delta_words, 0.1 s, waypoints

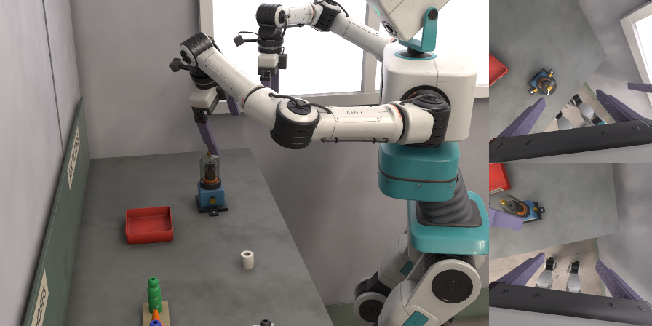R 65 549 1644, 0 100 0, 20 0 98, 128. L -55 548 1492, 21 89 40, 37 -45 81, 128. Camera 748, 0 39 92, 100 1 0

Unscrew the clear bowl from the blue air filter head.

R right 0 tipaway 0 L left 15 up 5 near 5 tipnear 9 cw 5 tipleft 6
